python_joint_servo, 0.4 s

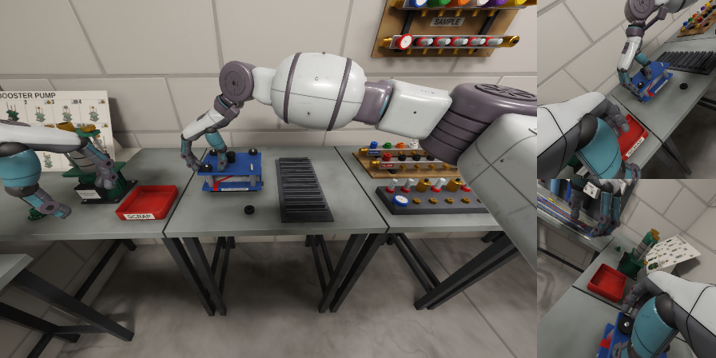R joints 132 22 -87 93 103 -57 -14, 725 170 938, 1 3 -100, 12 99 4, 53, tips 21 17 153, 34 91 155, 9 90 155. L joints 128 92 -68 137 89 -73 31, 532 344 999, 1 0 -100, -95 30 -1, 60, tips 21 -18 153, 30 -98 154, 5 -98 154. Torso joints 268. Base. Head -1 37. Camera 267 -4 1230, 79 -2 -61, -2 -100 0
right.servo_j([2.299, 0.387, -1.517, 1.627, 1.801, -0.987, -0.241])
right.gripper.move(0.053)
right.move_thumb(0.021, 0.017, 0.153)
right.move_index(0.034, 0.091, 0.155)
right.move_middle(0.009, 0.090, 0.155)
left.servo_j([2.237, 1.604, -1.185, 2.396, 1.552, -1.278, 0.538])
left.gripper.move(0.060)
left.move_thumb(0.021, -0.018, 0.153)
left.move_index(0.030, -0.098, 0.154)
left.move_middle(0.005, -0.098, 0.154)
torso.move(0.268)
base.move(0.000, 0.000, 0.000)
head.move(-0.024, 0.653)

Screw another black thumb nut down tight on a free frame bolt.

right.servo_j([2.290, 0.378, -1.515, 1.604, 1.839, -0.998, -0.300])
right.gripper.move(0.045)
right.move_thumb(0.022, 0.016, 0.153)
right.move_index(0.034, 0.083, 0.155)
right.move_middle(0.009, 0.080, 0.155)
left.servo_j([2.235, 1.603, -1.188, 2.395, 1.550, -1.276, 0.537])
left.move_thumb(0.021, -0.017, 0.153)
left.move_index(0.030, -0.099, 0.154)
torso.move(0.269)
head.move(-0.026, 0.654)
